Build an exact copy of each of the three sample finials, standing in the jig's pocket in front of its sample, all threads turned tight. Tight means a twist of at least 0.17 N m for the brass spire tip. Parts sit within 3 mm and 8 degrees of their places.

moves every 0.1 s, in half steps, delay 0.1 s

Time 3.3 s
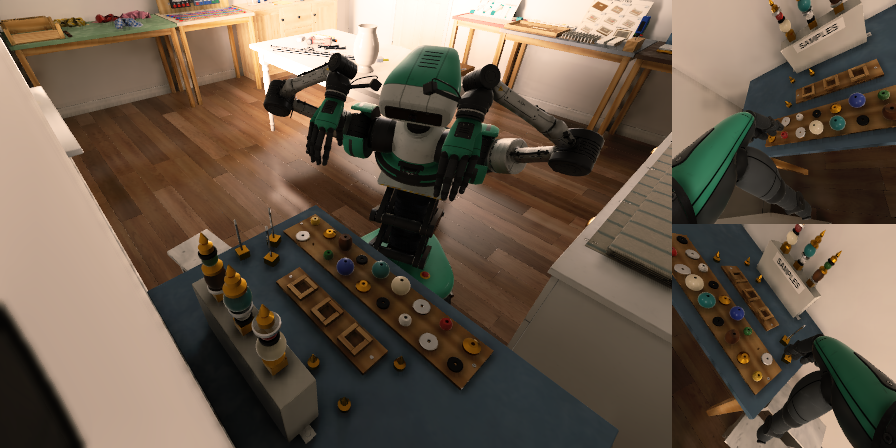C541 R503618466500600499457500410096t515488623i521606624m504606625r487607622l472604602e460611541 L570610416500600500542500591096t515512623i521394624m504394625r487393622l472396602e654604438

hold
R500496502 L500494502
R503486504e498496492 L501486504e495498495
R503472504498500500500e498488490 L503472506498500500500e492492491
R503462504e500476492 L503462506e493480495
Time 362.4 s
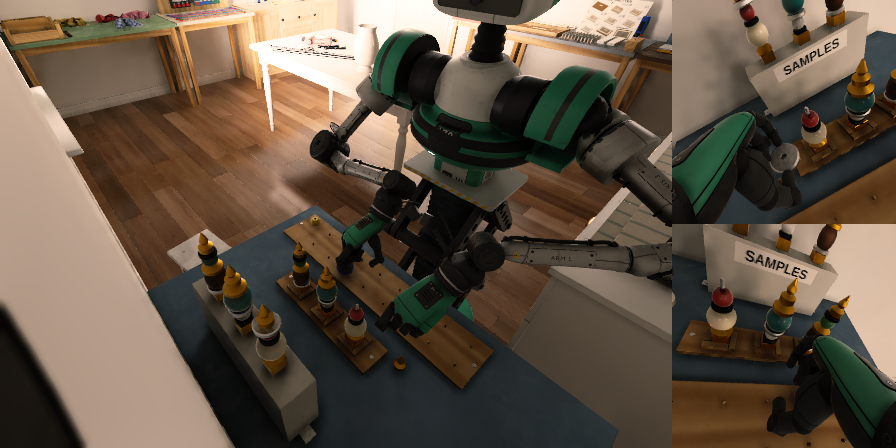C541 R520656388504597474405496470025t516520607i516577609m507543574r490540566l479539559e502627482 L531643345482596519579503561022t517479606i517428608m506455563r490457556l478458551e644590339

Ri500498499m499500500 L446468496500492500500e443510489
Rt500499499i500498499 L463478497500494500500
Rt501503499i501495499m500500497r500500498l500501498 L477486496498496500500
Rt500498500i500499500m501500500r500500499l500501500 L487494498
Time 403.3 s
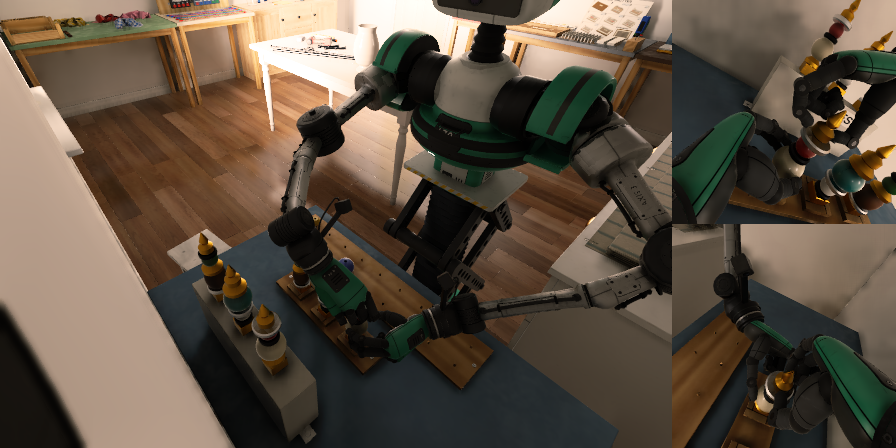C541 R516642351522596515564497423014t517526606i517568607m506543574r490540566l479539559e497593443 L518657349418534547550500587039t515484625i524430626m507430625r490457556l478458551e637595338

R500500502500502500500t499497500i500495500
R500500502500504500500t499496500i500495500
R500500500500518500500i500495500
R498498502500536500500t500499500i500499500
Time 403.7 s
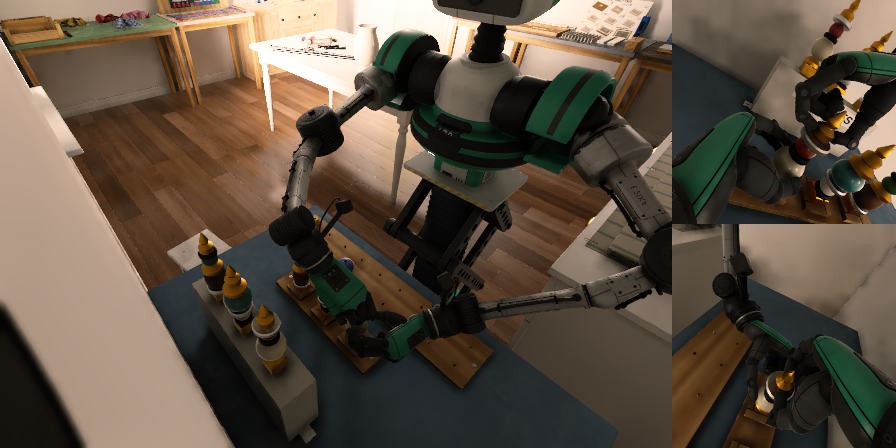C541 R516642351523596514560497420015t517523606i518563608m506543574r490540566l479539559e496593445 L518657349418534547550500587039t515484625i524430626m507430625r490457556l478458551e637595338

R497500505500560500500t501505499i501496498m500500499r500500499l500500499e453500564
R497500507500578500500t501510497i501493496m500500497r500500497l501500497
R499500506500586500500t501513496i502489494
R503498506498586500500m500500497r500500497e475508552
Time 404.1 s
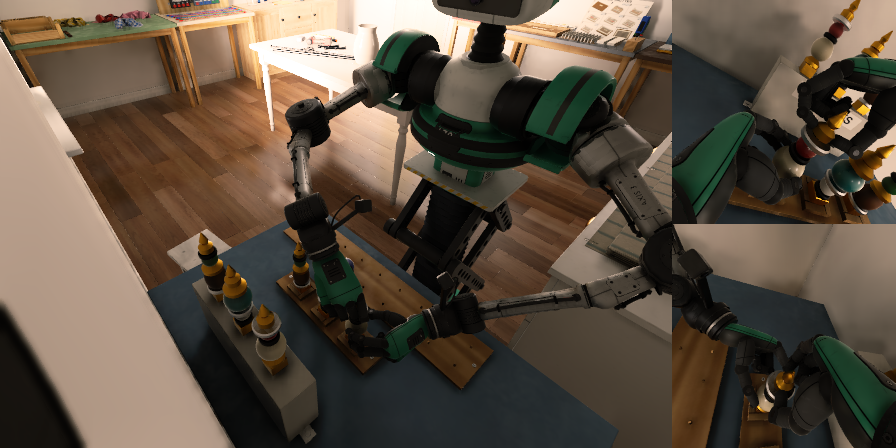C541 R515642351526597502516498401010t517527606i518562607m506543572r490540564l479539557e487592457 L518656349418534547550500587039t515484625i524430626m507430625r490457556l478458551e637595338

R503498506500586500500t501511496i502487494m500500497r500500497l501501498
R503500504500588500500m500500497l501501498
R500500502500594500500m500500497r500500497l500500498
R502500502500602500500m500500497r500500497l500500498
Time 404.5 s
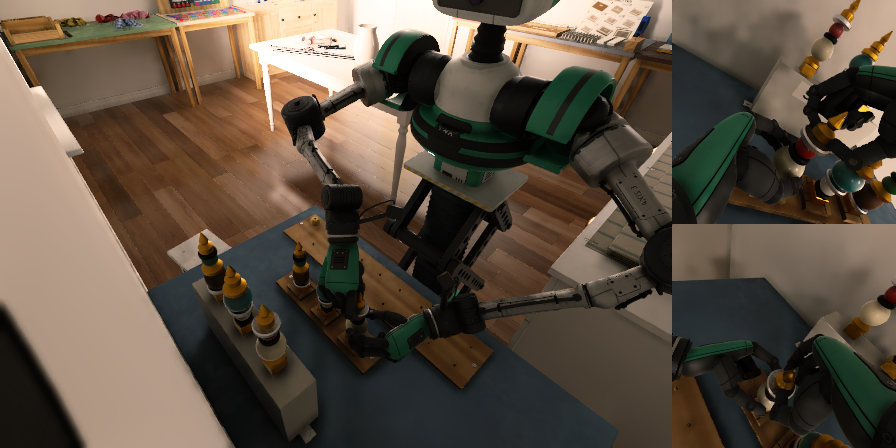C541 R515642351522597486457497410009t517529606i518562608m506543568r490540561l479540555e486595461 L518656349418534547550500587039t515484625i524430626m507430625r490457556l478458551e637595338

R502500502500612500500
R502500502502618502500t501508496i502489495m500500498l500500498
R502500502502598502500t501503499i501496499m500500501r500500501l501500500
R502500502502568502500t500499500i500500499l500500501
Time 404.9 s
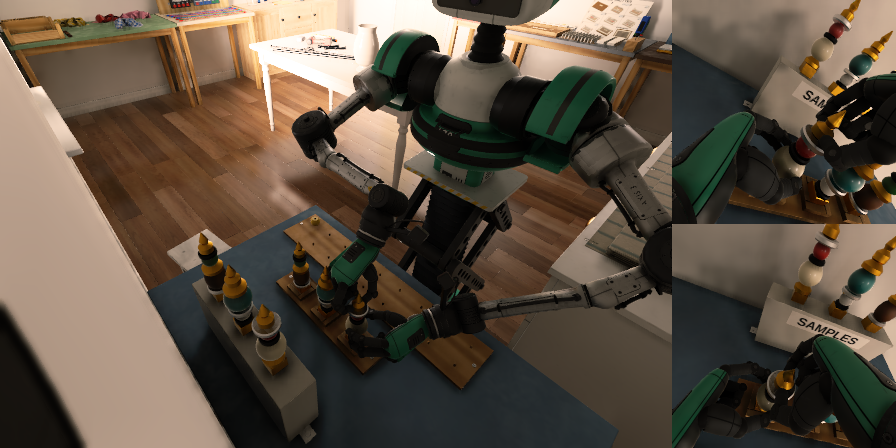C541 R515642351507596474407497463009t517529607i518563608m506543566r490540559l479540553e496601450 L518657349418534547550500587039t515484625i524430626m507430625r490457556l478458551e637595338

R500498502502534502500t500498500i500501500
R500498502t500498499i500501499
R500496502502488500500t500497499i500502499e489490506
R500498500502466500500t499495500i499505499m500500501r500500501l500500501
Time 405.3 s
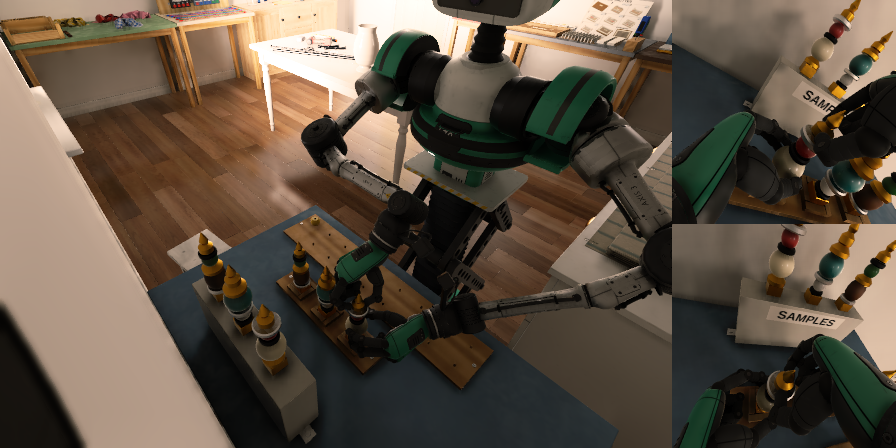C541 R515642351504596474403497474013t517526606i518565608m506543567r490540560l478540554e499602447 L518657349418534547550500587039t515484625i524430626m507430625r490457556l478458551e637595338

R498500500500430500500t499494501i499507500m500500504r500500502l500500502
R498500498500400500500t500497500m500500505r500501503l500500503e443480572
R496498501500388500500i500502500m500500505r500501503l500500503
R498498500500390498500r500501503e459462551
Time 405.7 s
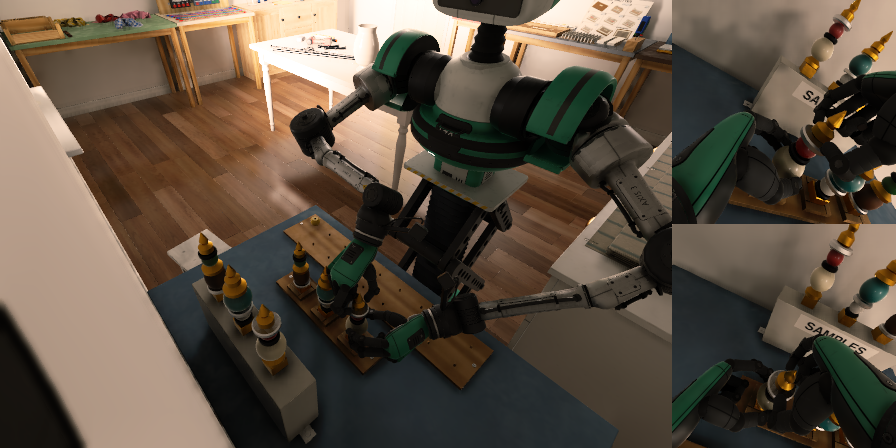C541 R515642351517597482435497424021t516521606i517572608m506543572r490541563l478540557e489598458 L518656349418534547550500587039t515484625i524430626m507430625r490457556l478458551e637595338

R500498498497398496500t500501500m500500502r500500502l500500502
R499496494497408496500r500500502
R499496494498414498500 Lt504468491i499514496m498517493
R499496494498414498500
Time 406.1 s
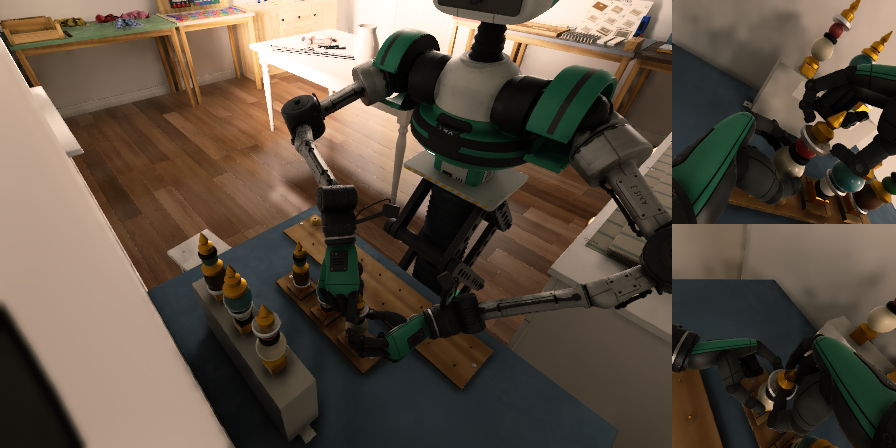C541 R516642351525597497495498400020t517522606i517571608m506543574r490541566l478540559e486593460 L518656349418534547550500587039t515484625i524430626m506430625r490457556l478458551e637595338

R499498496498414498500l501499501
R501500496498412498500t500501500i500499500
R503498495498424498500t501505500i501495500
R506500497498440498500
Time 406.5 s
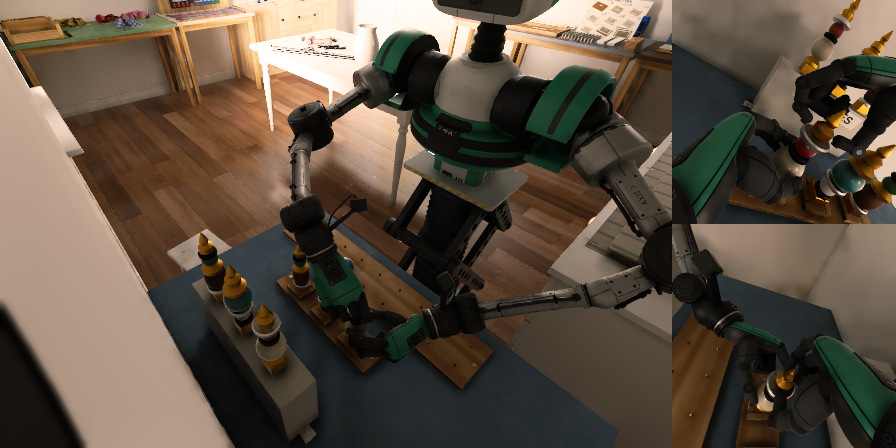C541 R515642351524596511550497414018t517524606i517570608m506543574r490541566l479539560e493594449 L518657349418534547550500587038t516484625i525430625m505430624r490457556l478458551e636595338

R504500499500464500500i500495500
Rt500502500i500495500
Rt499497500i500495500 Lt502468492i498514496m500516494
Ri501495500
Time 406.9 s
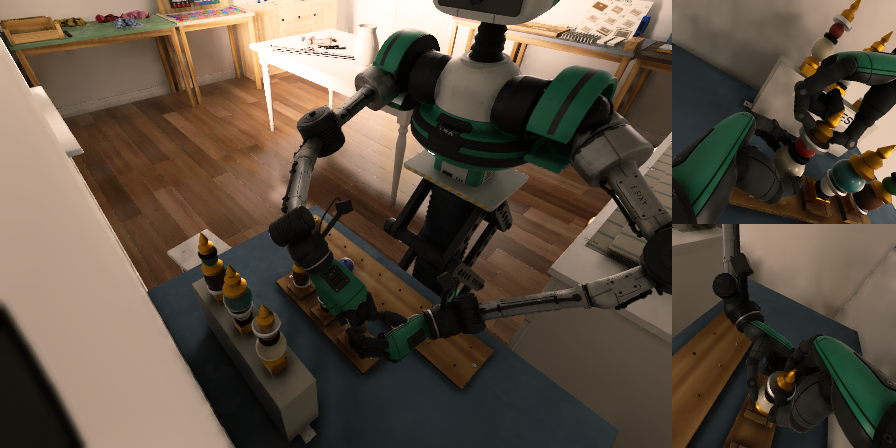C541 R516642351522596514563497423012t517526607i518564608m506543574r490541566l479539560e497594443 L518657349418534547550500587038t516484625i525430625m505430625r490457556l478458551e637595338

R498500502500512500500t500502499i500498499
R498500502500530500500t501509497i501494496m500500497r500500497l500500498e470502536
R497500505500554500500t502513495i502491494l501500497
R497498505500574500500t501511496i502490495m500500497
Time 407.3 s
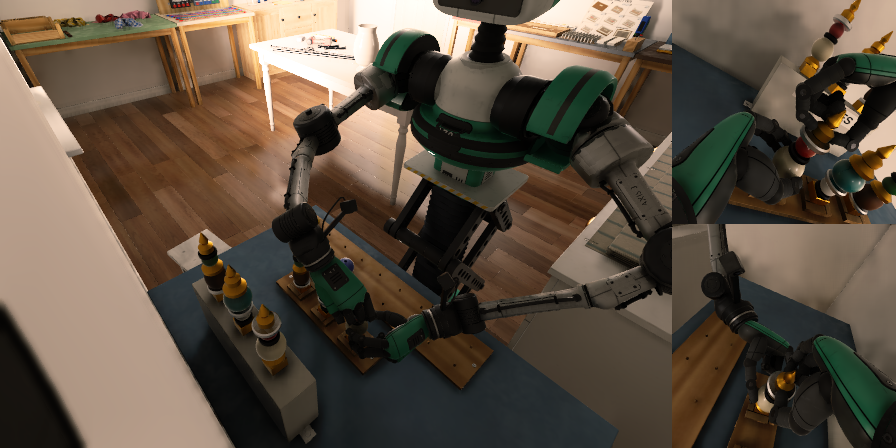C541 R516642351524596510547497412010t517528606i518562607m506543572r490541564l479539558e493594450 L518657349418534547550500587038t516484625i524430625m505430625r490457556l478458551e637595338

R499498506500584500500t501512496i502488495m500500497r500500497l501501497
R503498506500586500500m500500497e474510556
R503500506500586500500i502487494m500500497r500500497l500500498
R503500504500588500500m500500497r500500497l500500498
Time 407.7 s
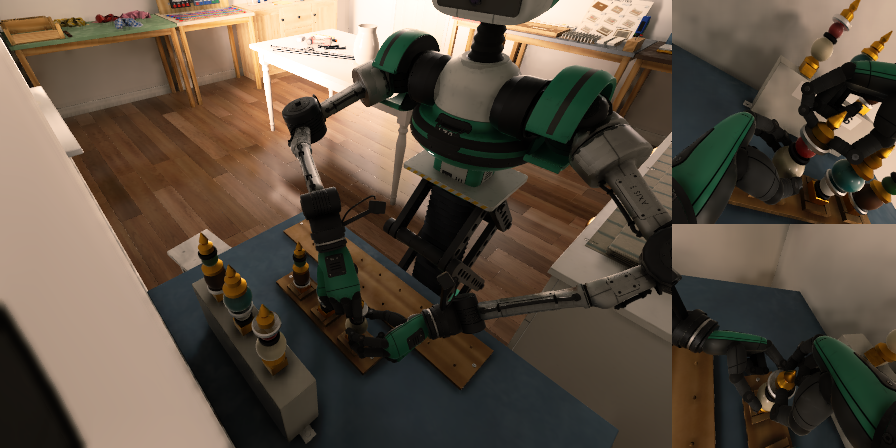C541 R516642351525597495491497400009t517529606i518563608m506543568r490541561l479540555e486595461 L518656349418534547550500587038t516484625i524431625m505430625r490457556l478458551e637595338

R501502504502594500500
R500502502500602500500i502488494m500500497r500501497l500501498
R502500502500612500500
R502500502502620500500t501509496i502489495m500500498 Lt501468491
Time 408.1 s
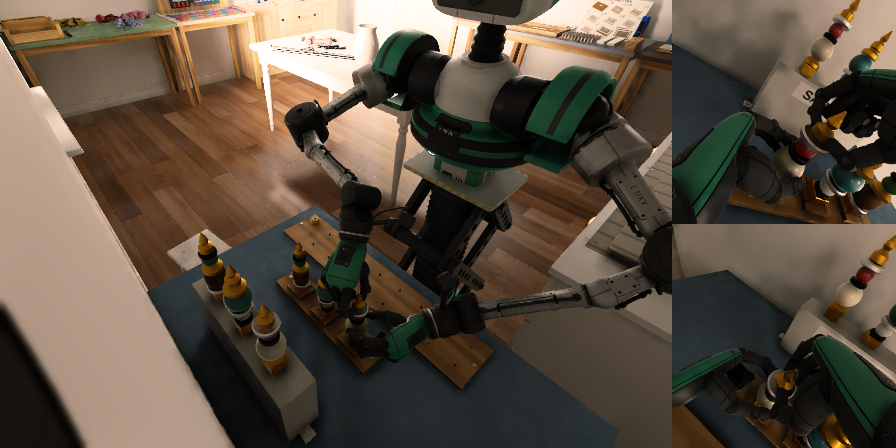C541 R515642351517596479430497429009t517529606i518563608m506543565r491541558l479540552e490600458 L518656349418534547550500587038t516484625i524431625m505430624r490457556l478458551e637595338

R502500502502604502500t501504498i501495498m500501500r500499500
R502500502502574502500t500499500i500499500m500500502r500499501l500499501e549508439
R500498502502542502500i500501500m500500502
Rt500498500i500501500
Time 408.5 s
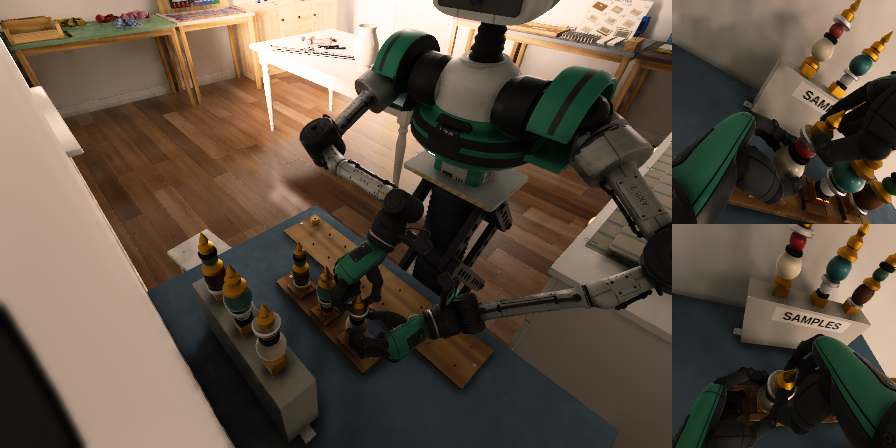C541 R515642351504596473403497476011t517528607i518564608m506544566r491540558l479540553e499602447 L518656349418534547550500587038t515484625i524431625m505430625r490457556l478458551e636595338

R500498502502492502500t500498500i500502499
R500498502502470500500t500496499i500503499
R498500500502438500500t500492501i499508499m500500504r500500502l500500503
R498500498500404500500t500495500i499506500m500500506e444482568
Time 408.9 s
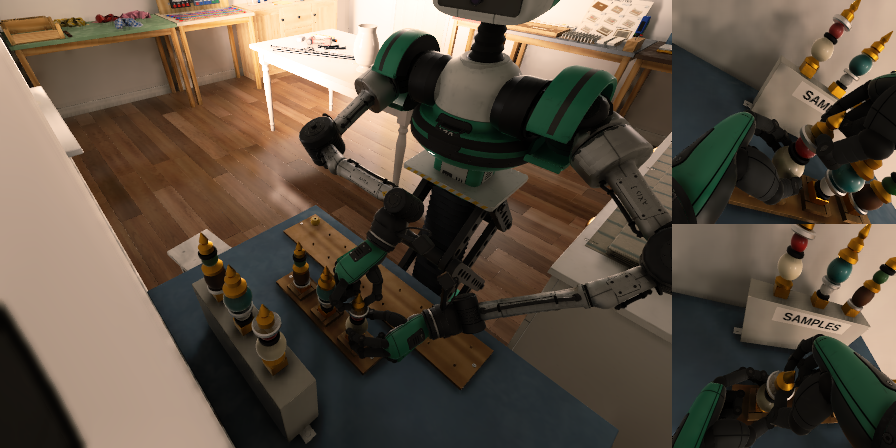C541 R515642351508597476409497458017t517524607i517568607m506543567r491540559l478539554e496602450 L518656349418534547550500587038t515484625i524431625m505430625r490457556l478458551e637595338

R498500498500386500500t500498500i499503500m500500506r499501504
R498498500500386498500t500501499m500500504r499500504l500500502
R500498498497394496500
R499496496497404496500r500500502l501500502
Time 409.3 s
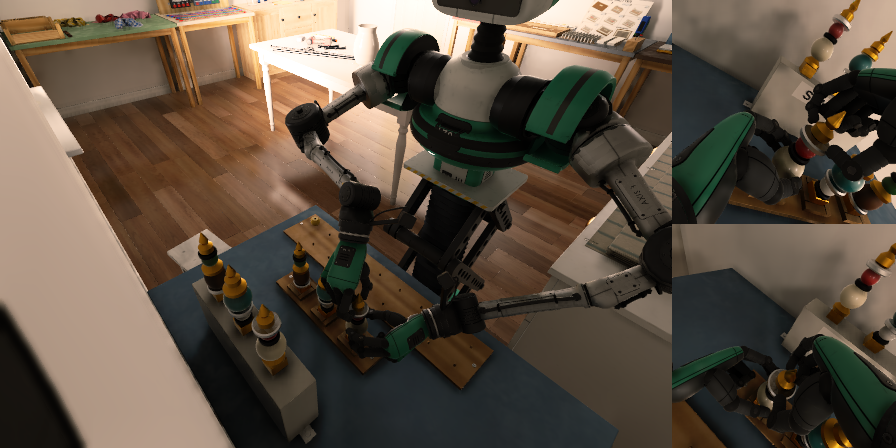C541 R516642352523597489464498407021t517522606i517571608m506543573r490540563l478539557e487597461 L518656349418534547550500587038t515484625i524431625m505430625r490457556l478458551e637595338

R499496494498410498500m500500501r500500502e496472489
R499496494498412498500r500500502l501500502
R499496494498412498500
R501498496500412498500l500500501
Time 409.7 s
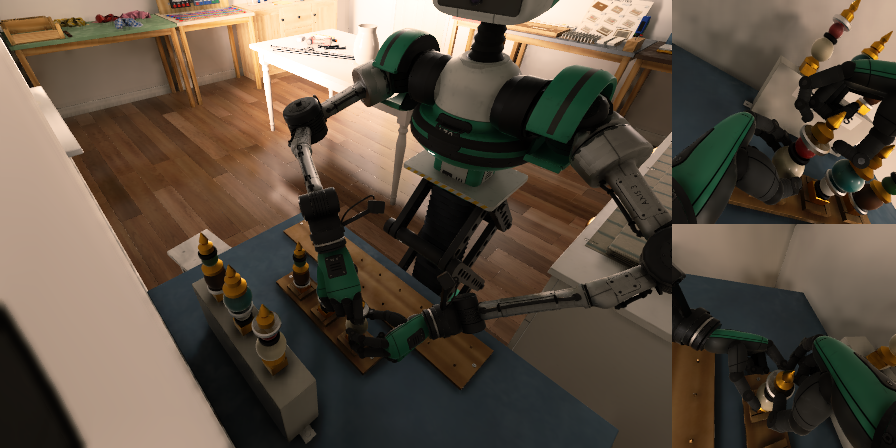C541 R515642351525597504524498403020t517522606i517571608m506543574r490540566l479539559e489594456 L518656349418534547550500587038t515484625i524431625m505430625r490457556l478458551e637595338

R503498495498422498500e542492431
R504498497498440498500
R502498500498464500500
R502498502500484500500
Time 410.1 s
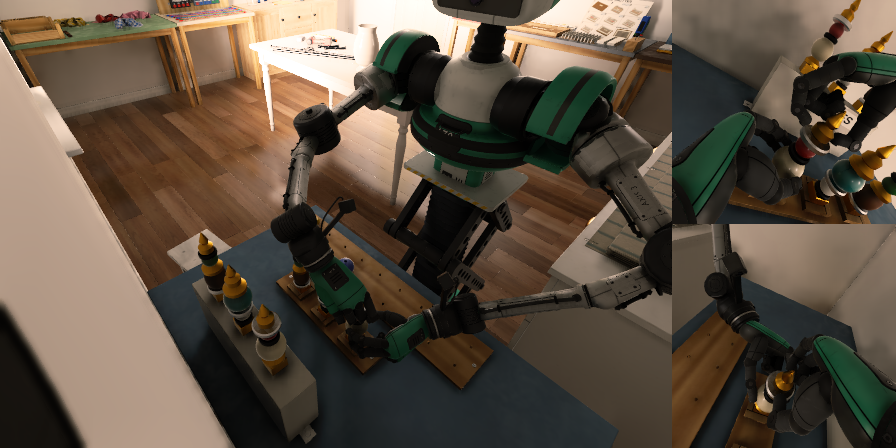C541 R516642351522597514562496422020t517522606i517571608m506543574r490540566l479539559e496593444 L518656349418534547550500587038t515484625i524431625m505430625r490457556l478458551e637595338

hold
R500498500
hold
Rt500504500i500496500
R500502500t501505500i501495500
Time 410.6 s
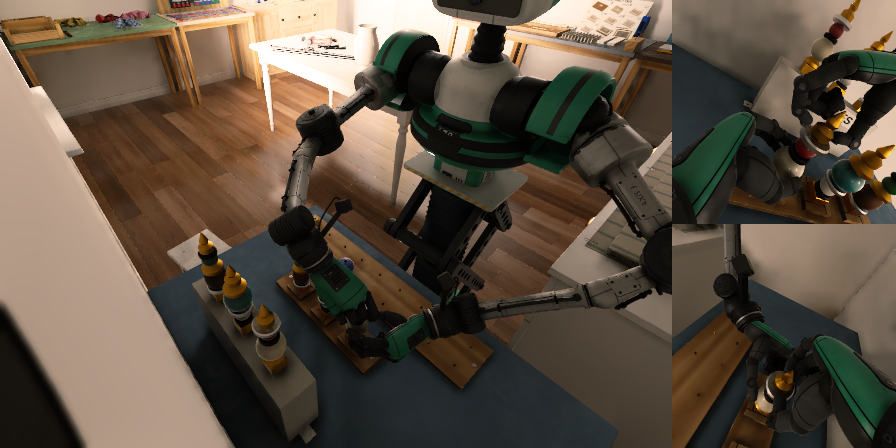C541 R516642351522596514564497423019t517522606i517571608m506543574r490540566l479539559e497593443 L518656349418534547550500587038t515484625i524431625m505430625r490457556l478458551e637595338

hold
Rt500503500i500495500
Rt500502500i500495500
R500500500500502500500t499497500i500495500
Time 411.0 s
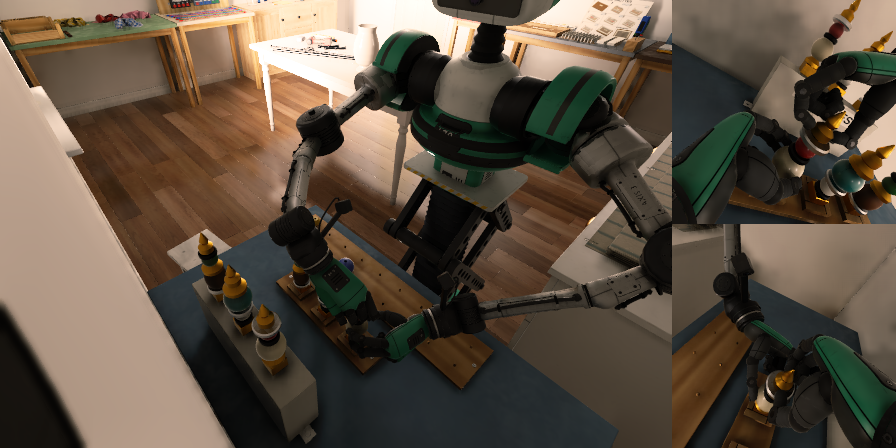C541 R516642351522597514564497423012t517527607i518565608m506543574r490540566l479539559e497593443 L518656349418534547550500587038t515484625i524431625m505430625r490457556l478458551e637595338

R500500502500506500500t500498500i500499500
R500500502500522500500t501504498i501496498m500500499r500500499l500500499
R499500504500540500500t501510497i502492496m500500497r500500497l501500497
R497500505500564500500t501513495i502489494e455498564
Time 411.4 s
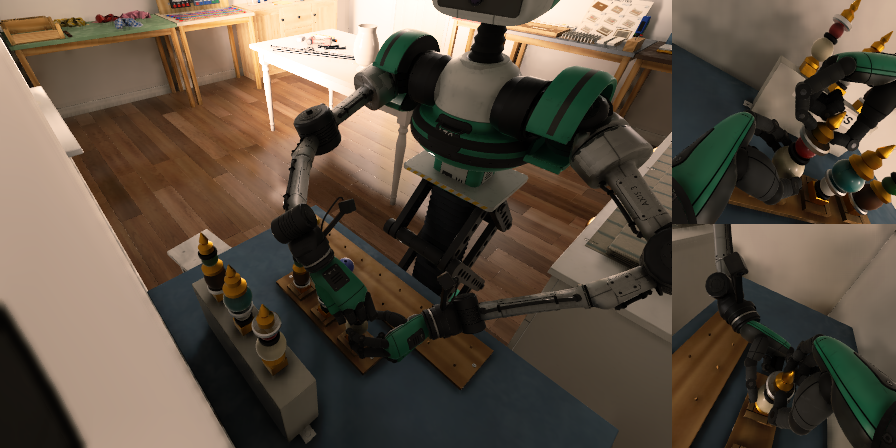C541 R516642351524597511552497415010t517527606i518563607m506543573r490540565l479539558e493594448 L518656349418534547550500587038t515484625i524431625m505430625r490457556l478458551e637595338

R499500504500580500500t501511496m500500497r500500497 Lt500468492i498514496m501516494
R501500506500586500500t501512495i502487494m500500497r500500497l501500498e463488560
R503502506500586498500m500500497l501500498e482522546
R503502506500586500500m500500497r500500497l500500498e500544531
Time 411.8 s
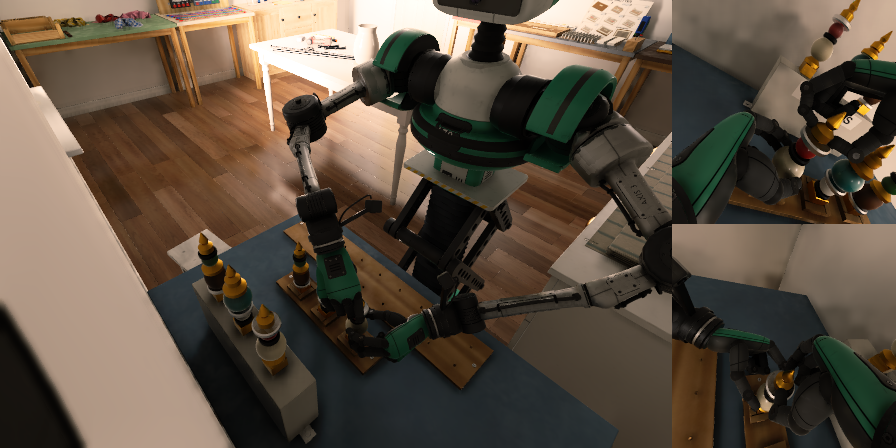C541 R516642351526597497498497400010t518528607i518563608m506543569r490540561l479539555e486593460 L518656349418534547550500587039t514484625i524431625m507430625r490457556l478458551e637595338

R501502504502590500500m500500497l500500498
R500502502502600500500i502487494m500500497r500501497l500500498
R502502502502608500500
R502502502502616502500m500500497r500501498l500501498
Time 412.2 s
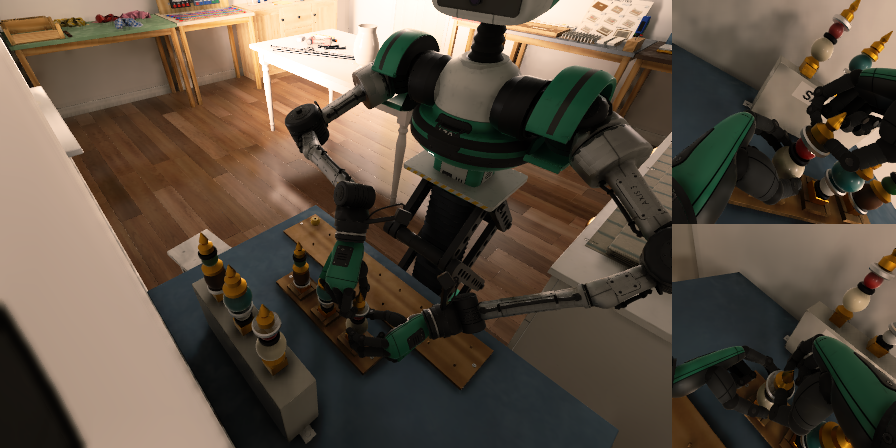C541 R515642352519596481437497423010t518529607i518563608m506543566r490541558l479539553e490601460 L518656349418534547550500587039t514484625i524431625m507430625r490457556l478458551e637595338

R502502502502614502500t500508496i501491496m500500499l500501499 Lt502468491
R502502500502590502500t500502499i500498499m500500501r500500501l500500501e556512432
R502500500502558502500t500499500i500501500
R500500500502528502500t500498500i500501500
